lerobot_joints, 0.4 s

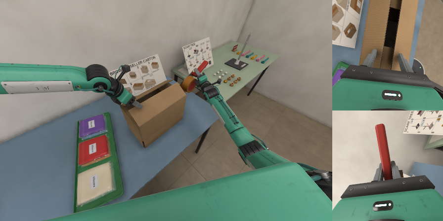R joints 29 29 -17 76 15 4 83, 827 -367 245, 97 15 20, 25 -40 -88, 22. L joints 109 36 -114 114 -91 43 20, 568 44 284, 26 -44 -86, -86 -52 1, 65. Torso joints 670. Base. Head -11 49. Camera 131 -17 698, 65 -13 -75, -20 -98 0
{"right_j1.pos": 28.6, "right_j2.pos": 28.5, "right_j3.pos": -16.7, "right_j4.pos": 76.3, "right_j5.pos": 14.9, "right_j6.pos": 3.7, "right_j7.pos": 82.7, "right_grip.pos": 20, "left_j1.pos": 109.2, "left_j2.pos": 35.7, "left_j3.pos": -114.0, "left_j4.pos": 113.7, "left_j5.pos": -90.6, "left_j6.pos": 43.4, "left_j7.pos": 20.1, "left_grip.pos": 59, "t1.pos": 669.9, "forward.pos": 0.0, "left.pos": 0.0, "turn_left.pos": 0.0, "pan.pos": -11.5, "tilt.pos": 48.7}

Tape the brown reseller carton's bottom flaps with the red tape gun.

{"right_j1.pos": 28.4, "right_j2.pos": 28.2, "right_j3.pos": -16.4, "right_j4.pos": 76.8, "right_j5.pos": 14.9, "right_j6.pos": 3.1, "right_j7.pos": 82.6, "right_grip.pos": 0, "left_j1.pos": 105.0, "left_j2.pos": 34.8, "left_j3.pos": -116.1, "left_j4.pos": 113.0, "left_j5.pos": -96.6, "left_j6.pos": 40.9, "left_j7.pos": 22.5, "left_grip.pos": 44, "t1.pos": 669.4, "forward.pos": 0.0, "left.pos": -0.1, "turn_left.pos": 0.0, "pan.pos": -11.5, "tilt.pos": 48.6}
